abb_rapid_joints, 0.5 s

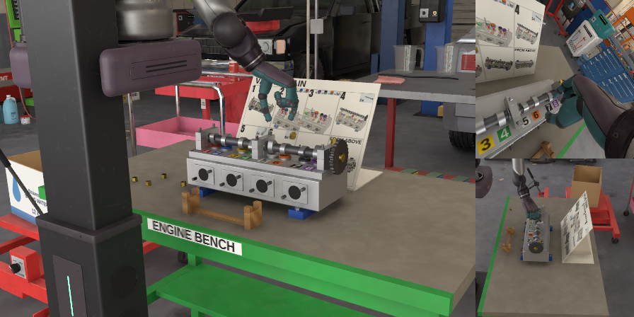R joints -39 60 -45 132 -11 -18 80, 411 -103 225, 0 -1 -100, 62 -78 0, 23, tips 15 21 124, 15 74 125, 6 44 74, -10 40 66, -21 39 60. Torso joints 916. Base. Camera -734 -826 499, 77 57 -27, 59 -81 -3
MoveAbsJ [-38.9,59.8,-45.4,131.6,-11.4,-17.5,80.0], vmax, fine, tool0;
g_MoveTo 23.1;
Set_thumb [14.8,20.8,124.2];
Set_index [14.6,74.2,125.0];
Set_middle [6.1,43.5,74.3];
Set_ring [-10.1,40.0,66.1];
Set_little [-21.3,39.4,59.6];
Set_torso [915.7];
Set_base [0.0,0.0,0.0];

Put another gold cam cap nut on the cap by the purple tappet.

MoveAbsJ [-43.0,74.1,-48.2,140.9,-29.6,-71.4,50.5], vmax, fine, tool0;
g_MoveTo 22.8;
Set_thumb [14.8,20.9,124.2];
Set_index [14.5,73.4,124.9];
Set_middle [6.1,43.6,74.5];
Set_ring [-10.1,39.9,66.0];
Set_little [-20.8,39.0,59.2];
